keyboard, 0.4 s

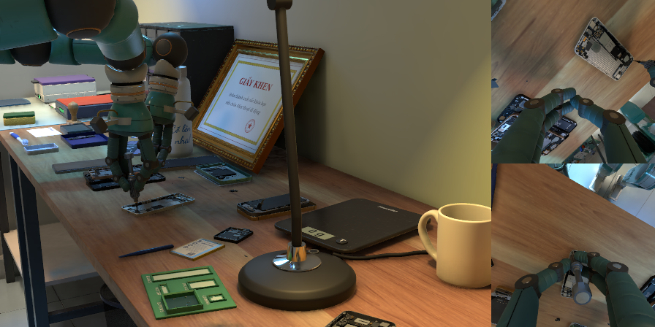R -206 325 1164, 1 100 0, -83 0 56, 4, tips 0 -10 144, 12 10 146, -12 11 146. L -202 335 1324, -20 95 -24, -33 -29 -90, 0, tips 0 4 144, 12 -4 146, -12 -5 146. Base. Camera 391, -1 25 97, 100 2 0

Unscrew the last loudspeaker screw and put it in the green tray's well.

R> a3 f1 w2 x4 thumb 0 -1 0 index 0 1 0 middle 0 1 0
